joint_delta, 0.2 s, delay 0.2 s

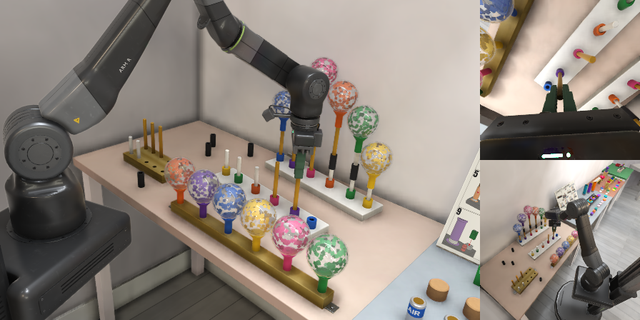R joints 39 50 72 0 58 31, 465 -417 153, 0 0 -100, 94 34 0, 10. Torso joints 458. Base. Camera -518 -669 661, 83 35 -43, 41 -91 4

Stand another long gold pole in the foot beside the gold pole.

R501519505501476499490 T499 B500500500
